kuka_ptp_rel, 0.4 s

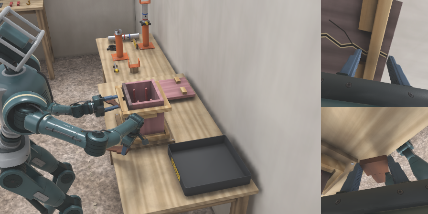R joints 74 41 -93 84 -81 75 82, 462 -180 86, -22 24 -95, -68 -74 -4, 53. L joints 11 14 -53 116 -60 -65 -24, 482 61 218, 100 7 -1, 1 -1 100, 55. Torso joints 373. Base. Camera 149 -1497 1241, 29 78 -56, 93 -36 0

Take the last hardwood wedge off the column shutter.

R: PTP_REL {A1 -6.03, A2 -4.50, A3 1.07, A4 -12.18, A5 5.69, A6 0.17, A7 -6.39}
R: GRIP(43.0)
L: PTP_REL {A1 0.06, A2 -0.09, A3 -0.01, A4 -0.19, A5 -0.05, A6 0.05, A7 0.07}
